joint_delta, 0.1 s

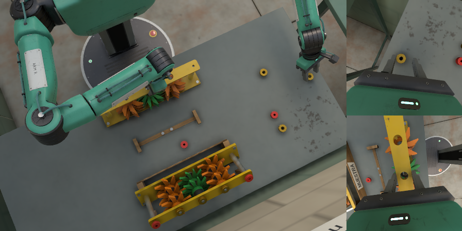R joints 106 11 -97 114 105 -95 10, 404 3 184, 1 -25 -97, -100 -1 -1, 42. L joints 103 80 -121 91 75 -46 -147, 605 633 56, 48 13 -86, 25 -97 -1, 47. Torso joints 627. Base. Camera 712 -60 1367, -14 8 -99, 43 90 1

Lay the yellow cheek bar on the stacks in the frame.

R493497493505492506507490 L499500500500499501501500 B500500500
